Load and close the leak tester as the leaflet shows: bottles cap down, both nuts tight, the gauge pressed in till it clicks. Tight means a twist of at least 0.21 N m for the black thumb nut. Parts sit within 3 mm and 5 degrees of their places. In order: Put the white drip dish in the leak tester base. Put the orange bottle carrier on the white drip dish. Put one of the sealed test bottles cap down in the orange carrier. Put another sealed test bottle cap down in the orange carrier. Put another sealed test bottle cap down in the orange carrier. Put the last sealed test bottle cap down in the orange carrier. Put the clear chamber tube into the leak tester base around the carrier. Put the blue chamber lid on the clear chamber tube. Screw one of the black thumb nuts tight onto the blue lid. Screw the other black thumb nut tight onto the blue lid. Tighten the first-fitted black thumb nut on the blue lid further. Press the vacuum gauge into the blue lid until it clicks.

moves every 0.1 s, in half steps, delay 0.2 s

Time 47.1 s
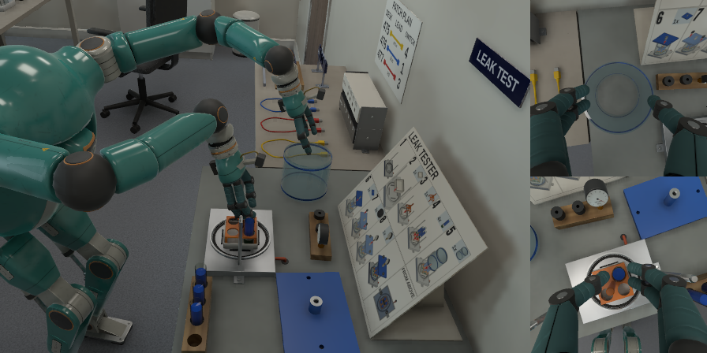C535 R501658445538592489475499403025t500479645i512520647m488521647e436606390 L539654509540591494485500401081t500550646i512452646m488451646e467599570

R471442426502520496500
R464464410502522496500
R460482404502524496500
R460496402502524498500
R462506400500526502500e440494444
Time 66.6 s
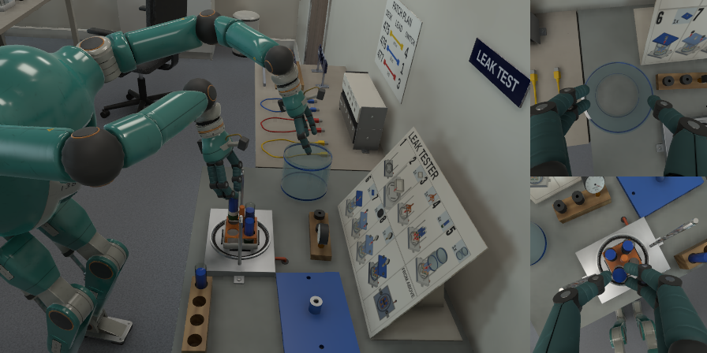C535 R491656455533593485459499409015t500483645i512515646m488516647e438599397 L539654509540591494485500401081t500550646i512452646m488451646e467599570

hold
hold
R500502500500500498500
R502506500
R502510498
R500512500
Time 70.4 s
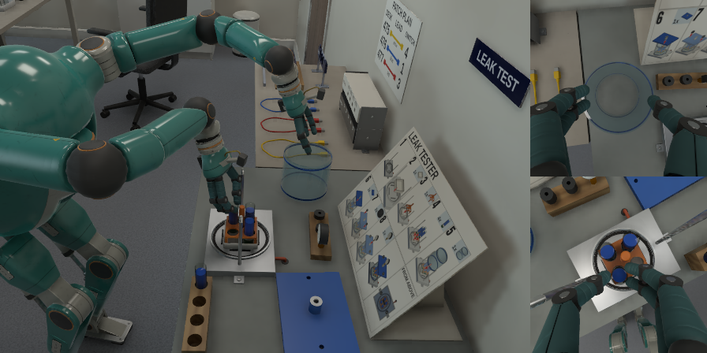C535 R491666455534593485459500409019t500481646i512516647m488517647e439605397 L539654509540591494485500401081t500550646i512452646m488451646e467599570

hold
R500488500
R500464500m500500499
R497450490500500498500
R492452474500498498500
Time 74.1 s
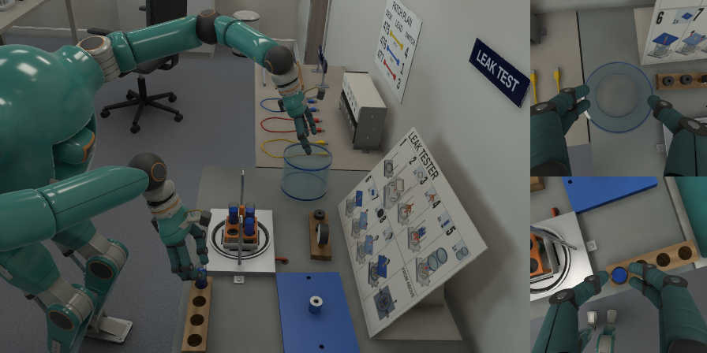C535 R477670408539591490476500403026t500479646i512521647m488521646e405606358 L539654509540591494485500401081t500550646i512452646m488451646e467599570

Rt500506500i500495500m500495500
Rt500501499i500499499m500495500
Rt500505498i500496499m500498499
Rt500509496i500493497m500495498
Rt500512495i500492497m500494497
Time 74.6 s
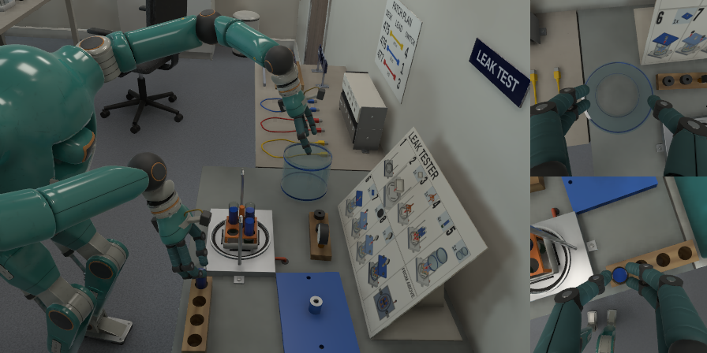C535 R477670408539591490476500403018t500482646i512517647m488517647e405606358 L539654509540591494485500401081t500550646i512452646m488451646e467599570

R500486500
R500462500t500510496m500493497
R502442504500498498500m500493498
R505432510500492500500i500492498e494468502
R512432531500480502500t500510496e511470513
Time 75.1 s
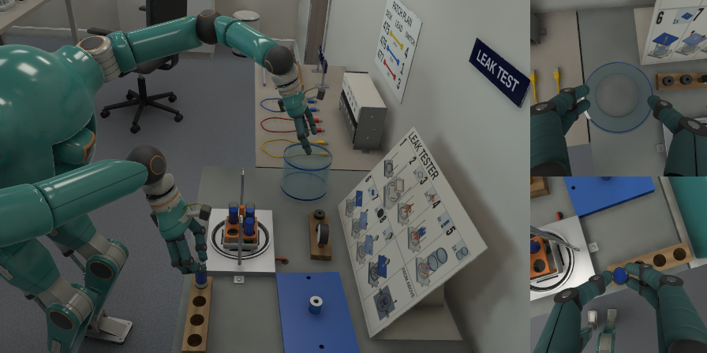C535 R477664408540591490476500403016t500484645i512517646m488517646e405604358 L539654509540591494485500401081t500550646i512452646m488451646e467599570

R526434563500462502500t500511496i500491497m500492497e532476526
R535444588500444504500e546482535
R540454602498434506500
R540474602498436504500
R538500592500444502500
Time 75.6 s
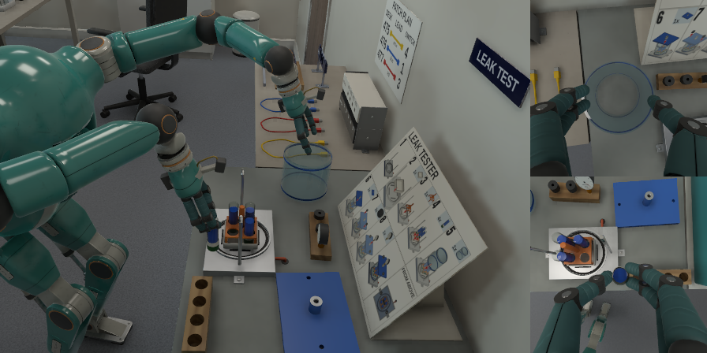C535 R483647424539592504510500401015t500484645i512517647m488517646e410597363 L539654509540591494485500401081t500550646i512452646m488451646e467599570

R528524572500458502500
R517548545500472502500
R509550521500484500500
R502536508
R500518502500498500500
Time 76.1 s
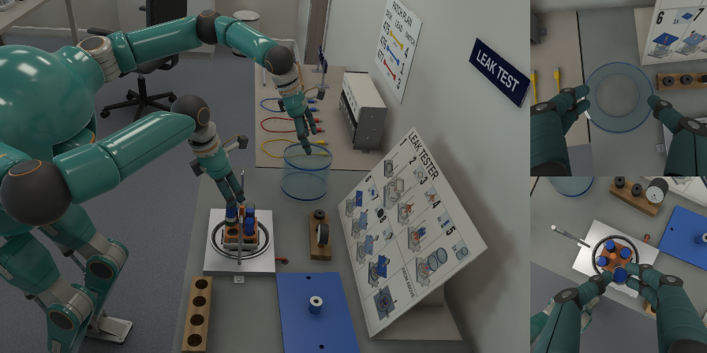C535 R490652444531593518549500413015t500484645i512517647m488517646e424601375 L539654509540591494485500401081t500550646i512452646m488451646e467599570

R500510500
hold
hold
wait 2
R500502502500500496500
R502506504498500492500
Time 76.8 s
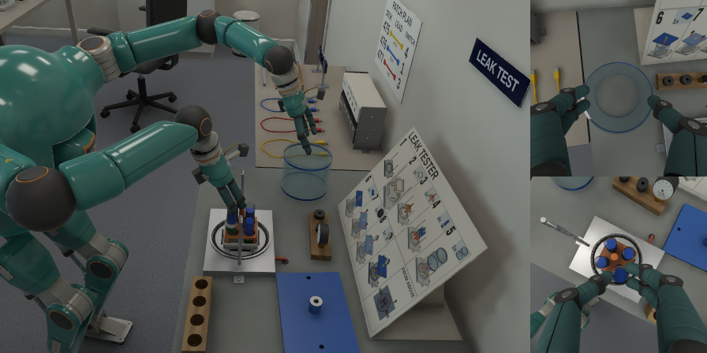C535 R491656444531593518551500414015t500484645i512517647m488517646e425604376 L539654509540591494485500401081t500550646i512452646m488451646e467599570

R500508504498500494500
R500510502
R500512500
R500512500e500500500
R500510500e500500500
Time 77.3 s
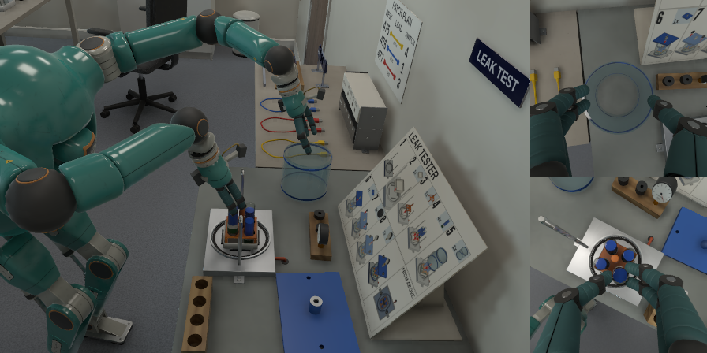C535 R491657445535592517551497414015t500484645i512517647m488517646e425605375 L539654509540591494485500401081t500550646i512452646m488451646e467599570

R500510500
R500512500
R500510502
R500512502
R500512500
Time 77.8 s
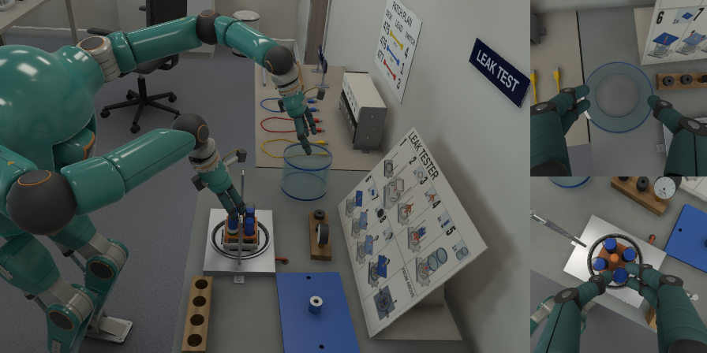C535 R491660445535592517551497414015t500484645i512517647m488517646e426606375 L539654509540591494485500401081t500550646i512452646m488451646e467599570

R500510498
R500510500
R500510500
R500512500
R498512500
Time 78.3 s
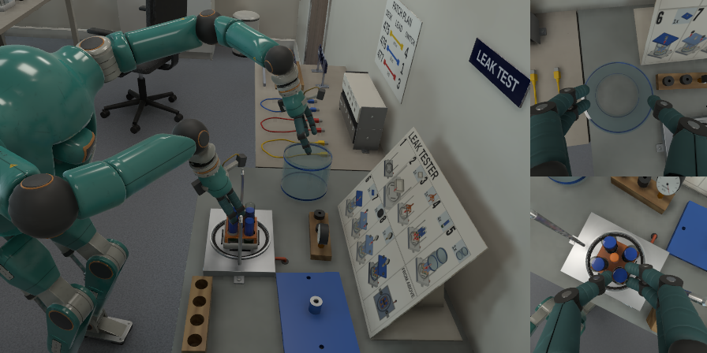C535 R491664445535592517551497414015t500484645i512517647m488517646e426607375 L539654509540591494485500401081t500550646i512452646m488451646e467599570

R498512500
R500508500
hold
hold
hold
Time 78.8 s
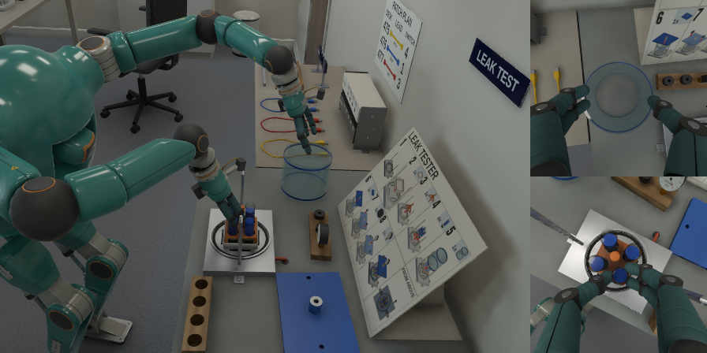C535 R491666445535592517551497414015t500484645i512516646m488517646e426609375 L539654509540591494485500401081t500550646i512452646m488451646e467599570

R500500500
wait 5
Lt500503500i500497500m500497500
Lt500516499i500483499m500483499
Lt500535492i500466494m500464493
Lt500544484i500454485m500458487
Lt500535482i500465485m500463483
Lt500520487i500478487
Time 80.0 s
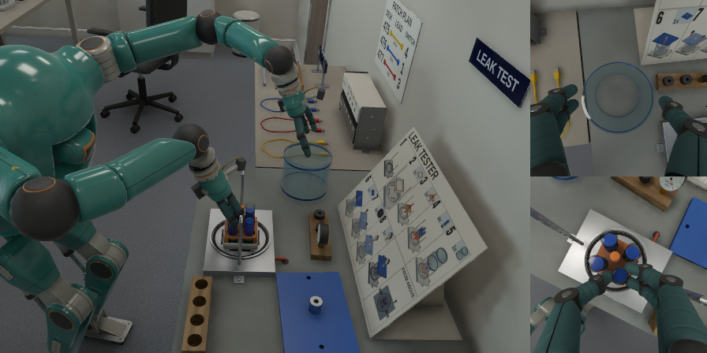C535 R491666445535592517551497414015t500484645i512516646m488517646e426609375 L539654509540591494485500401126t500574642i512428644m488427644e467599570

Lt500509493
Lt500506494
Lt500501498
Rt500505498i500495498m500496499 L500506500t500492507i500509505m500509505
Rt500501500i500499500m500499500 L502518500t500488510i500513508m500513508
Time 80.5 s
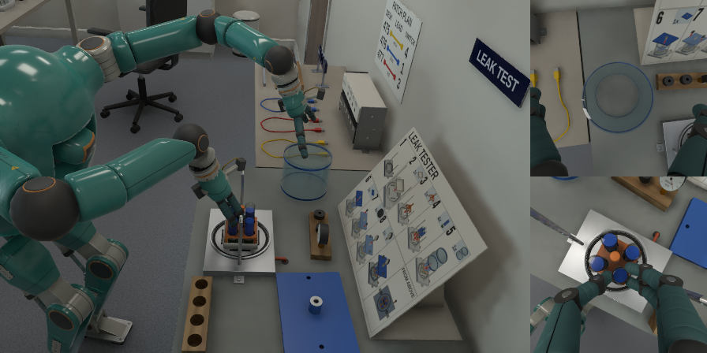C535 R491666445535592517551497414015t500484645i512516646m488517646e426609375 L539654509540591494485500401126t500602626i512399629m488398629e467599570

Rt500498500i500501500m500501500 L502528500t500488510i500513508m500512508
Rt500497500i500503500m500503500 L502530500i500504502m500504502
R500488500i500503500m500503500 L500530500t500496503i500503503m500504503
R502462500 L500532500t500496502i500503502m500505503
R498434492500504498500t500498500m500501500 L500530500t500499501i500502502m500502502
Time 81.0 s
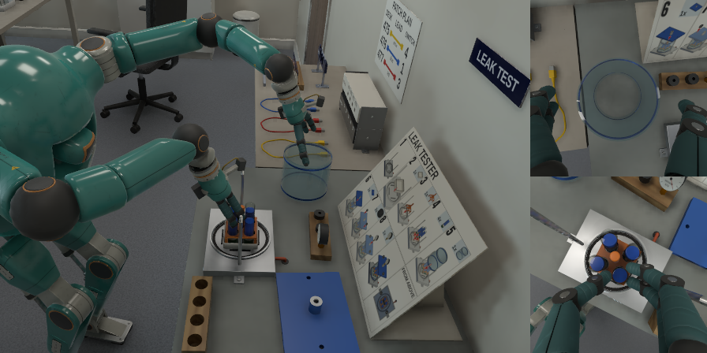C535 R491666445534592517551497414020t500481646i512519647m488519646e426609375 L539660509540591494484500401126t500589637i512411637m488411637e468601570

R491412481500512498500t500498500 L500524500
R482410461502520498500 L500516500
R472424440502530498500 L500510500
R465446426502536498500
R463466422502536496500e439472458
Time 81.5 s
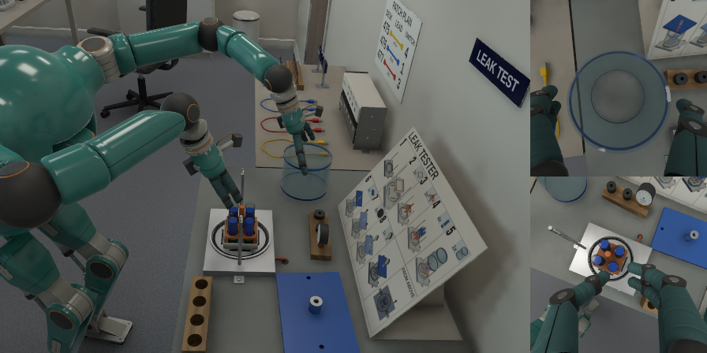C535 R488646439538591514541497409024t500479646i512520647m488520646e422600373 L539666509540591494485500401126t500588638i512413639m488413639e468604570

R463482420502538498500
R461492418502538500500
R461498418502538502500
R463500418502538504500
R461504412500538506500
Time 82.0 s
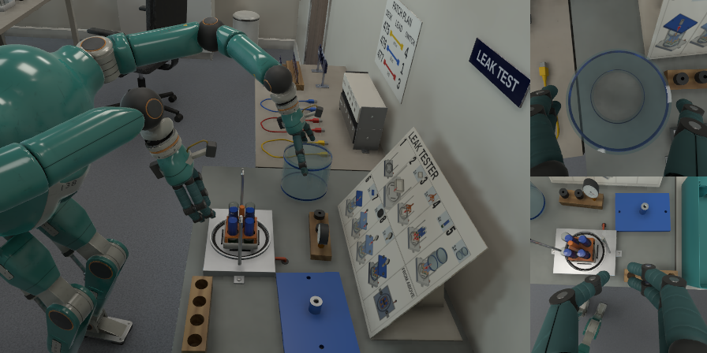C535 R478639417543590501506499400025t500479646i512520647m488520646e405594361 L539667509540591494485500401126t500588638i512413639m488413639e468604570

R458504408500536506500
R459502412502532506500
R463502420502526504500
R472502440500518502500
R484502463500512502500
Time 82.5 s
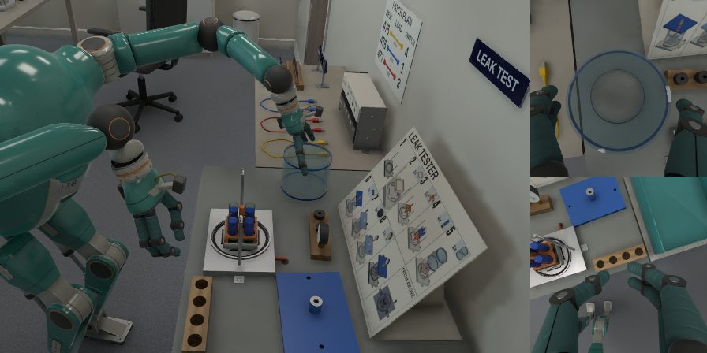C535 R467640392537592490473500404025t500479646i512520647m488520646e388594353 L539667509540591494485500401126t500588638i512413639m488413639e468604570

R493500480
hold
R500500500
hold
hold
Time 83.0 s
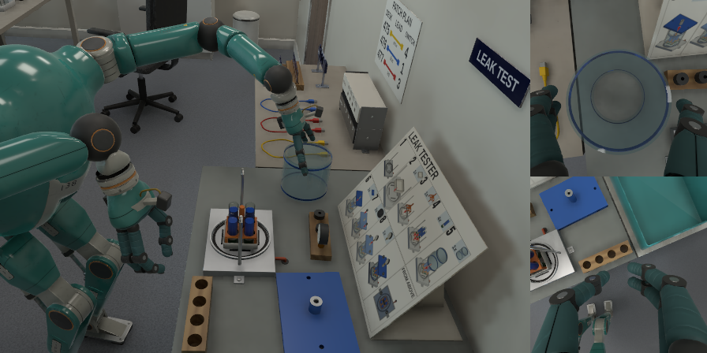C535 R463640385535593488466500406025t500479646i512520647m488520646e381595351 L539667509540591494485500401126t500588638i512413639m488413639e468604570

Lt500492505i500507505m500508505
hold
Lt500493504i500508504m500508504
Lt500495503i500509505m500507504
Lt500496502i500508503m500506503
hold
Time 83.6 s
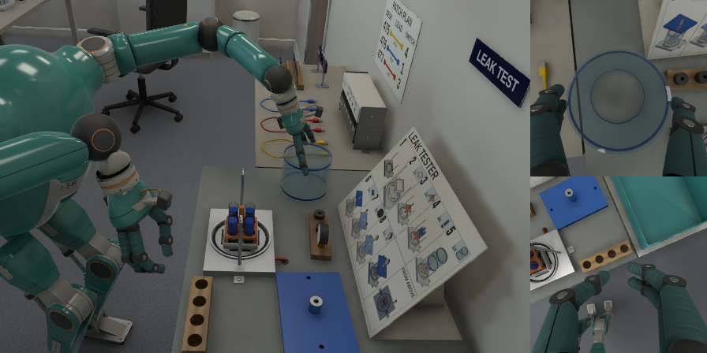C535 R463640385535593488466500406025t500479646i512520647m488520646e381595351 L539667509540591494485500401126t500580643i512420644m488421644e468604570

Lt500502499i500505501m500505501
Li500499500m500505501
Lt500496501i500505502m500501501
Lt500485505i500511503m500505502
Lt500478507i500519505m500516505
Lt500478506i500521505m500520505
L500488500500502500500t500475507i500525504m500523505
L498464496i500524504
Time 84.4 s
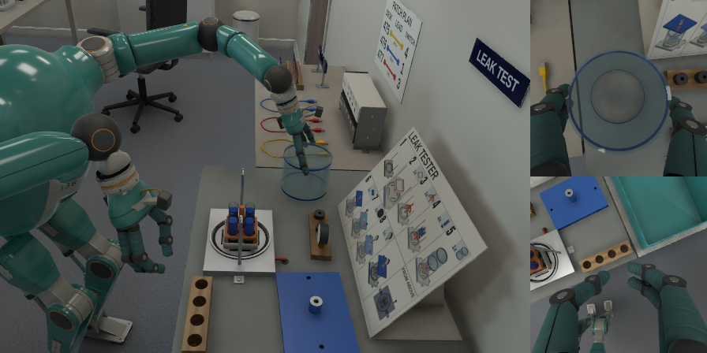C535 R463640385535593488466500406025t500479646i512520647m488520646e381595351 L539667509540591494485500401126t500576644i512428646m488427647e468604570

L489434485500504498500
L474414470500508500500t500474508
L463412454500512500500
L458416442500514500500
L454422439500516500500e498460474
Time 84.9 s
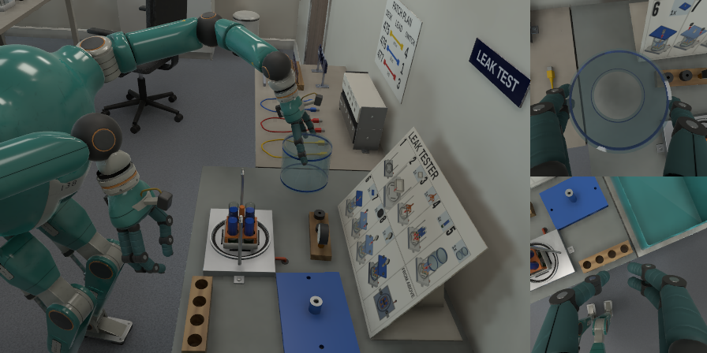C535 R463640385535593488466500406025t500479646i512520647m488520646e381595351 L537657507540591493482500402126t500577644i512429646m488429647e468599570

L452424437500518500500
L452426437500520500500
L452426437500520500500
L452428437500520500500
L452428439500522502500
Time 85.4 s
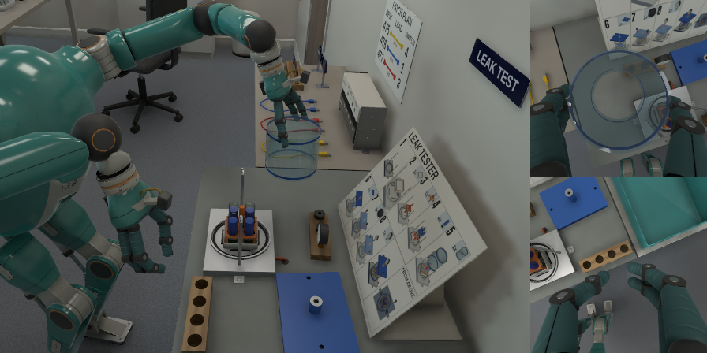C535 R463640385535593488466500406025t500479646i512520647m488520646e381595351 L524633489538591486466500406126t500577644i512429646m488429647e467590563

L452426437500522500500
L452426437500522500500
L452426439500522500500
L454428439500520500500
L456442443500518500500e487468451
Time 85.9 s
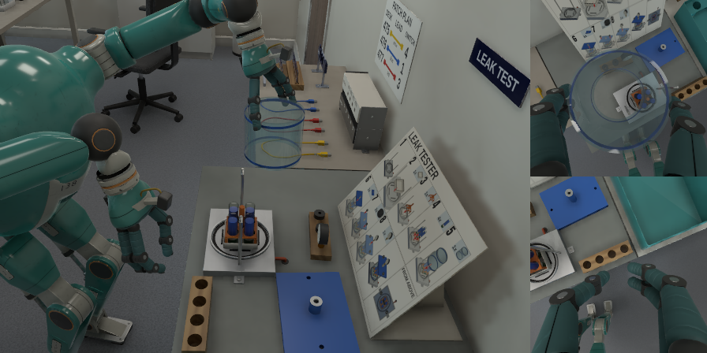C535 R463640385535593488466500406025t500479646i512520647m488520646e381595351 L511613471535591479447500415126t500577644i512429646m488429647e466581551

Re498492502 L461468448500516500500e490478463
L469504458498512500500e499496478
L476542465498510500500
L482574473500510500500
L487592479500510500500
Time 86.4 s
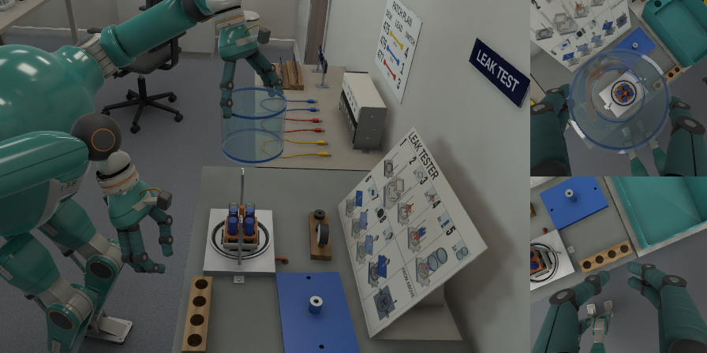C535 R463640385535593488466500406025t500479646i512520647m488520646e381594351 L500602456531591473434500425126t500577644i512429646m488429647e464575540

L489602485500510500500
L493606490500508500500
L496606494500506500500
L498606496500506500500e515544509
L500598498500506500500e512540505
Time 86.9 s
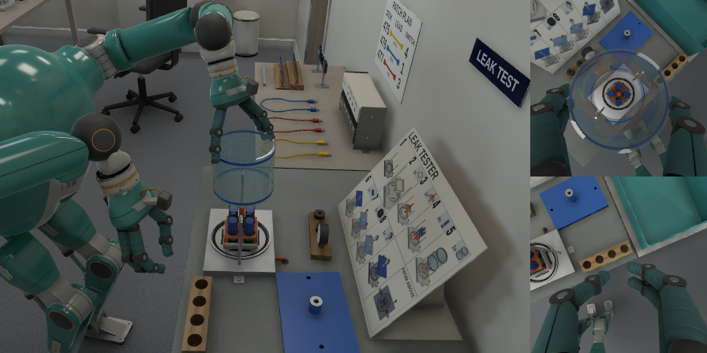C535 R463640385535593488466500406025t500479646i512520647m488520646e380594351 L496628451528591471428500431126t500577644i512429646m488429647e469586541

L500586500e510538507
L500562500
L500538500500502500500t500474507i500524504m500520504
L500514500
L498506500
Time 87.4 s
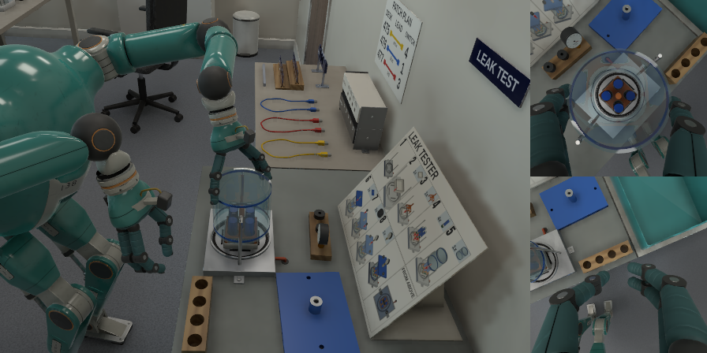C535 R463640385535593488466500406025t500479646i512520647m488520646e380594351 L495651450527592470425500434126t500577644i512429646m488429647e473597543

L498502500
hold
hold
hold
L500500500500500502500
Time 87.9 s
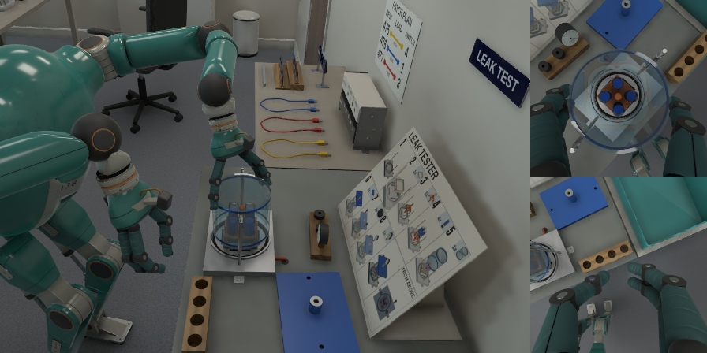C535 R463640385535593488466500406025t500479646i512520647m488520646e380594351 L495655450527591470424500435126t500577644i512430646m488429647e473598543

L502504500500500504500
L502508500500500504500
L500510500
L500510500
L500510500
L500508500
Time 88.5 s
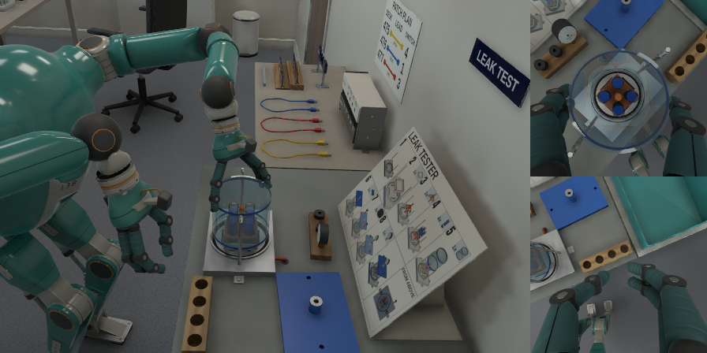C535 R463640385535593488466500406025t500479646i512520647m488520646e381594351 L495657450524592470424499435126t500577644i512430646m488429647e473600542

L498508500
L500510500t500475507
L500510500
L500510502
L500510502
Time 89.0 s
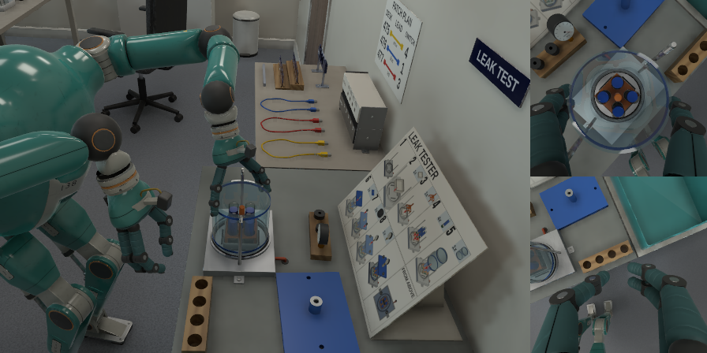C535 R463640385535593488466500406025t500479646i512520647m488520646e381594351 L495660450524592470424499435126t500577644i512430646m488429647e474601542

L500506500
L500504500
hold
L500498500
hold
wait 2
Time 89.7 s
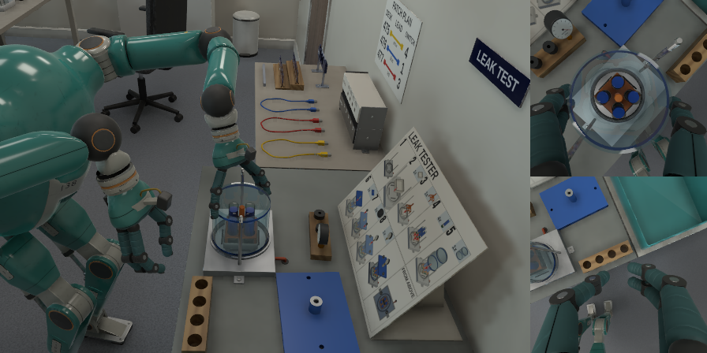C535 R463640385535593488466500406025t500479646i512520647m488520646e380594351 L495662450524592470424499435126t500578644i512430646m488430647e474602542

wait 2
L500500500t500482506i500518504m500515504
Lt500494503i500506502m500505502
Lt500501500i500499500m500499500
Lt500502499i500498500m500498500
Lt500502498i500497500m500497499
Lt500503498i500496500m500496499
Lt500506495i500490495m500491495
Lt500503498i500492496
hold
Lt500499501
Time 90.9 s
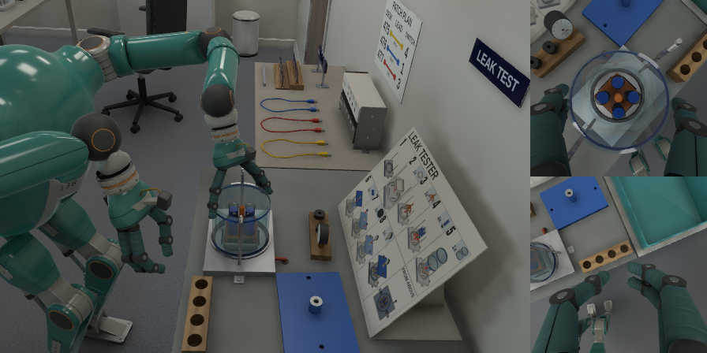C535 R463640385535593488466500406025t500479646i512520647m488520646e380594351 L495662450524592470424499435126t500583641i512423645m488423645e474602542

hold
hold
hold
hold
L500496500
L500476500
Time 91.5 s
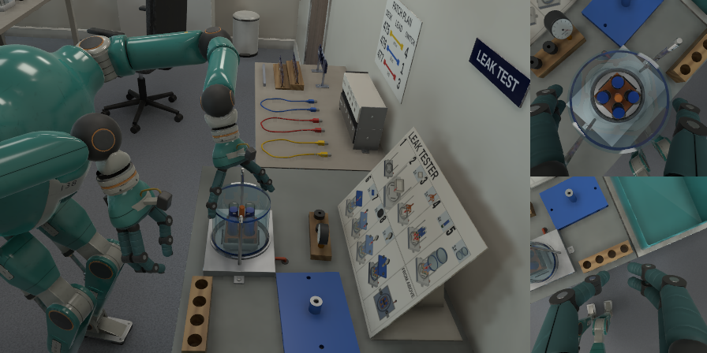C535 R463640385535593488466500406025t500479646i512520647m488520646e381594351 L495662450524592470424499435126t500584640i512418642m488418641e474602542

L500454504
L497446522500496500500
L495448542498490498500
L494456570498482496500
L493466591498478496500
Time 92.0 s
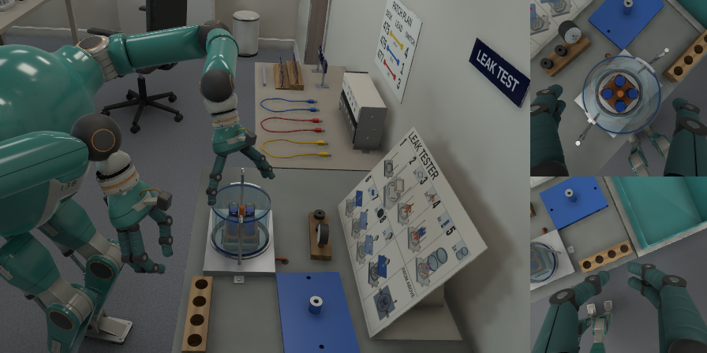C535 R463640385535593488466500406025t500479646i512520647m488520646e380594351 L495652453526592470426499433126t500584640i512418642m488418641e473598544

L492474601498474498500
L490480605498472498500e469482588
L492486605500472500500e465482580
L492488603502472504500e463486576
L492486603504474506500e460490571
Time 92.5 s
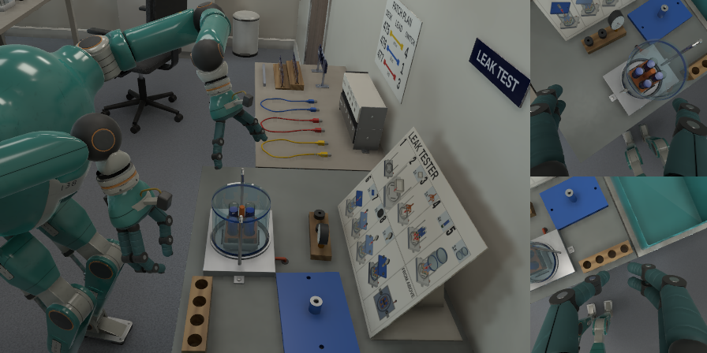C535 R463640385535593488466500406025t500479646i512520647m488520646e380594351 L493644479535590475443499418126t500584640i512418642m488418641e467593566

L494486601504476506500e456492569
L496490592504480506500
L495492576502484504500
L497494548502490502500
L500496526
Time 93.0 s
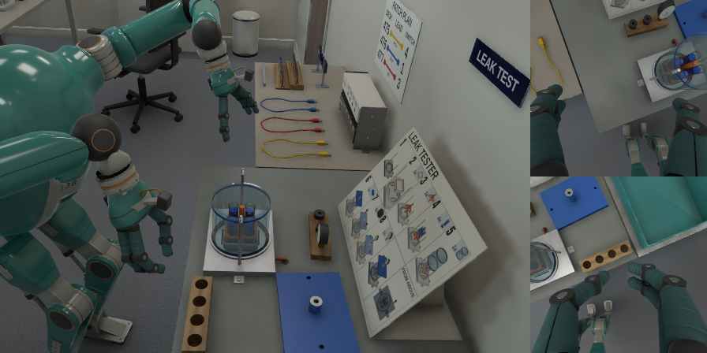C535 R463640385535593488466500406025t500479646i512520647m488520646e380594351 L492641504536592485462500408126t500584640i512417642m488418641e456590587

L499500510
L500500504
hold
hold
B501500501
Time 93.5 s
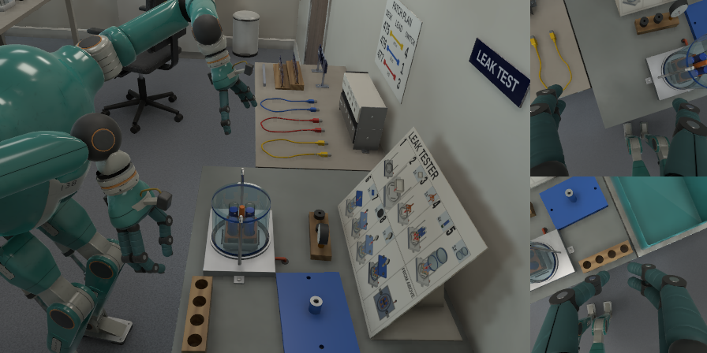C535 R463640385535593488466500406025t500479646i512520647m488520646e380594351 L491640512536593487466500406126t500584640i512417642m488418641e452590592

B507504510
B518511526
B530519543
B538525555
B541527561
B539526558
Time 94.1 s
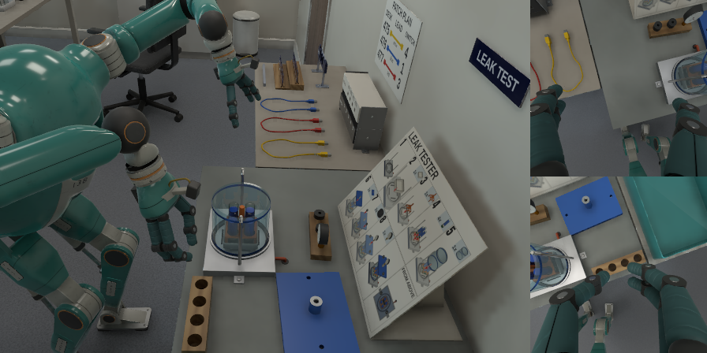C535 R478640395536593490473501404025t500479646i512520647m488520646e398594356 L497640524537592490473501404126t500584640i512417642m488418641e452590601

B533521548
B523514534
B511507517
hold
hold
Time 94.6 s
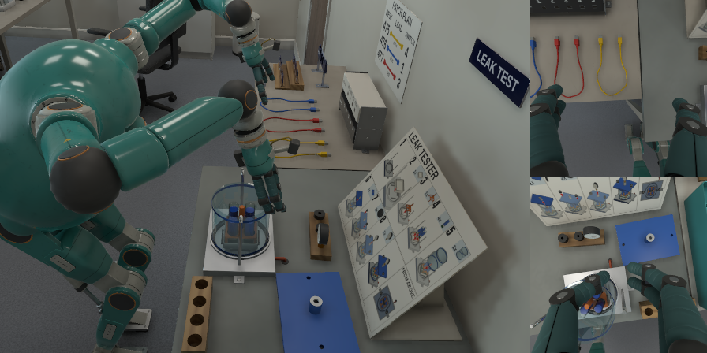C535 R517640430537593497492500400025t500479646i512520647m488520646e445594375 L510640560538593497492500400126t500584640i512417642m488418641e450590626

hold
hold
hold
hold
hold
